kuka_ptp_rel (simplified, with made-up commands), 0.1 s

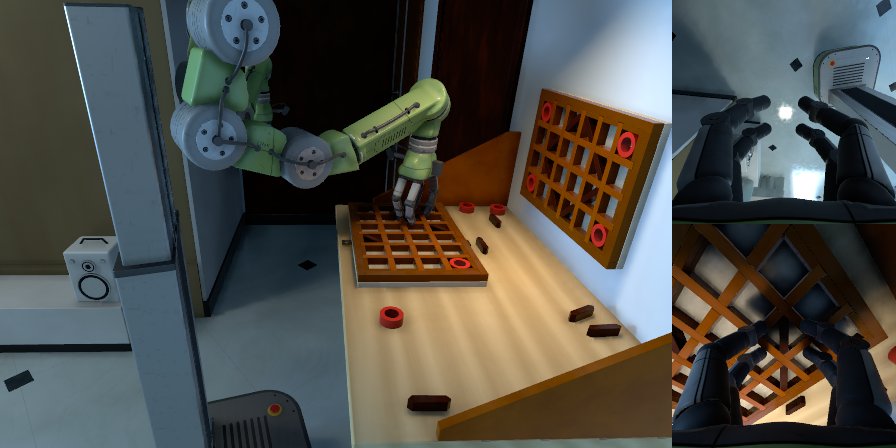R joints -13 -19 76 55 123 147 103, 466 -99 43, -3 4 -100, 85 52 0, 35, tips 18 -25 147, 18 26 147, -18 31 147, -18 -30 147. L joints 67 -42 80 79 70 -159 83, 205 481 58, 1 0 -100, -18 -98 0, 30, tips 18 23 147, 18 -23 147, -18 -23 147, -18 23 147. Torso joints 847. Base. Camera 21 -927 445, 27 86 -43, 96 -29 1

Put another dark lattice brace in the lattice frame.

R: PTP_REL {A1 0.00, A2 -0.08, A3 0.06, A4 0.04, A5 -0.02, A6 0.03, A7 -0.02}
R: GRIP(35.0)
R: SET_middle({middle_x 0.0, middle_y -1.4, middle_z 0.2})
L: GRIP(29.8)
